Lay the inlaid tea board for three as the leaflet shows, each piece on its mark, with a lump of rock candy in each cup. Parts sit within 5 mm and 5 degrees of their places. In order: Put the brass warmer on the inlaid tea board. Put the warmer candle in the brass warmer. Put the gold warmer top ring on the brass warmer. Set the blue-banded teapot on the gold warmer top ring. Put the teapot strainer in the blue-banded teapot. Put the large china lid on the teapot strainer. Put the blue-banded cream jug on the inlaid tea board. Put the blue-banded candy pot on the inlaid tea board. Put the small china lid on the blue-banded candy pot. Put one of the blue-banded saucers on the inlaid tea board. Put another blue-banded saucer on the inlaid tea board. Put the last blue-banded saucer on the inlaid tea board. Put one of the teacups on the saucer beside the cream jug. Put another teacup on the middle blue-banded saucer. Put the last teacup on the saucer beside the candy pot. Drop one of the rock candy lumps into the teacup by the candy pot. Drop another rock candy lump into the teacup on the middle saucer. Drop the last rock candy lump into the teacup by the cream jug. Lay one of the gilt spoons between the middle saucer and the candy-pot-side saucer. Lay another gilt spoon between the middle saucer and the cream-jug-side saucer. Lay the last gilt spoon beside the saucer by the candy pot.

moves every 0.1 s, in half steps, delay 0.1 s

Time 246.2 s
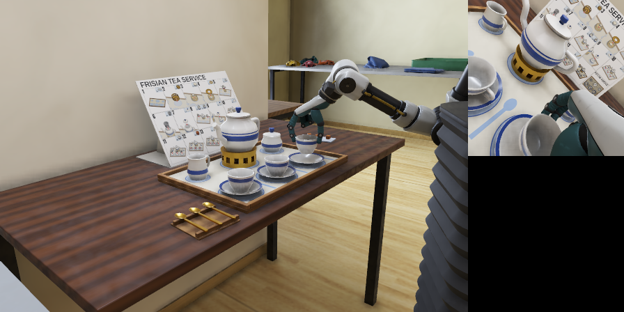C518 R555581539500600500411500546060t515507624i524582625m506583625r490543556l478542551e647565508

R500518497
hold
hold
hold
Rt500514500m501494500
hold
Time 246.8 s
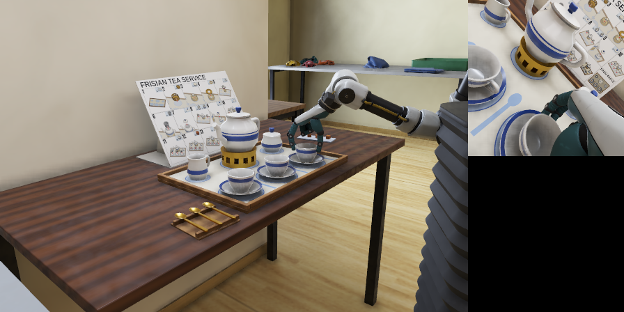C518 R555586539500600500411500546060t515507624i524582625m506583625r490543556l478542551e649565506

R500496500
hold
hold
hold
Rt500510500i499494500m500495499
Rt500503500i500498500m500498500
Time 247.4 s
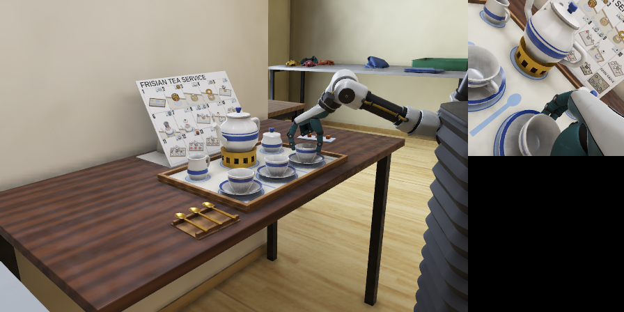C518 R555586540500600500411500546061t515507625i524582625m507583626r490543556l478542551e649565506

Rt500499500i500501500m500501500
Rt500497500i500503500m500503500
Rt500496500i500505500m500505500
Rt500491500i500512500m500512499r500500503l501498502
Rt500495500i500509500m500509499r500499503l501497503
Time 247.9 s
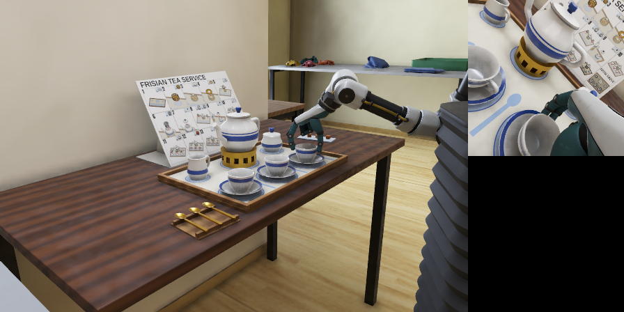C518 R555586540500600500411500546067t515504625i524585625m507586626r490543556l478542551e649565506

R501496499t500498500r500498507l500498505
Rr500499504
Rm500499500l500500502
Rr500500502l501500502
hold
R500494497r500500502
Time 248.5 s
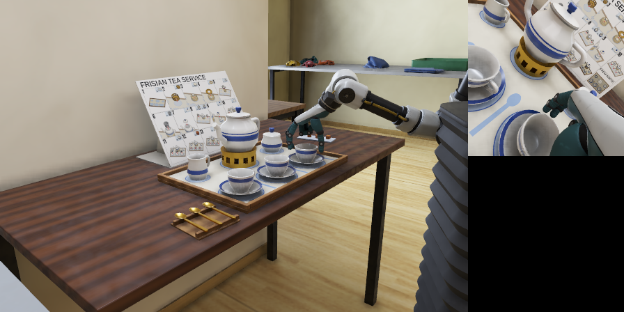C518 R555586540500600500411500546080t515499625i524594625m507594625r490541563l479539557e649565507

R500482497r500500502l500500502
R500468497r500500502
R501460499
R501460499r500499501
R500470497
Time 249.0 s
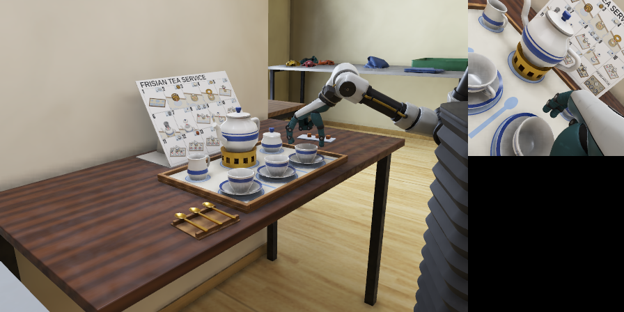C518 R555581540500600500411500546080t515499625i524594625m507594625r490541565l478539559e648565508

hold
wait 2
R501498499
Rt500499500i498502500m499494499
Rt501496500i496506500m498474491
Rt500492499i493509499m498459474
